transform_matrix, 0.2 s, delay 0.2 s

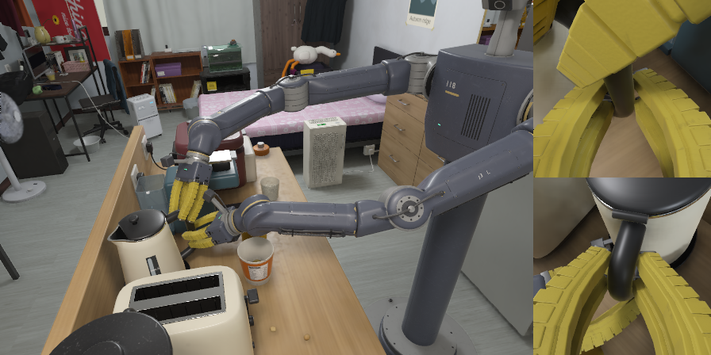R 916 -141 181, 50 45 -74, 41 -88 -25, 21. L 898 -152 108, 65 -60 -47, -67 -74 2, 18. Camera 975 605 723, -33 -79 -52, -91 41 -5
right matrix: 0.763 0.413 0.497 0.916 0.181 -0.875 0.448 -0.141 0.620 -0.252 -0.743 0.181; gripper: 0.021
left matrix: 0.359 -0.675 0.645 0.898 -0.304 -0.738 -0.602 -0.152 0.882 0.020 -0.470 0.108; gripper: 0.018

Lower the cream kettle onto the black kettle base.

right matrix: 0.763 0.413 0.497 0.915 0.181 -0.875 0.448 -0.141 0.620 -0.252 -0.743 0.181; gripper: 0.003
left matrix: 0.357 -0.672 0.649 0.898 -0.304 -0.740 -0.600 -0.151 0.883 0.017 -0.468 0.107; gripper: 0.001
